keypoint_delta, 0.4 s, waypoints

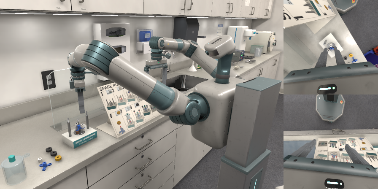R 86 380 1208, 0 100 0, -78 0 -62, 128. L -310 438 994, 0 100 0, 34 0 -94, 29. Base. Camera 615, 0 34 94, 100 0 0

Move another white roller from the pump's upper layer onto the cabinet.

R500500500 L501588500498499500498499500 B500500500
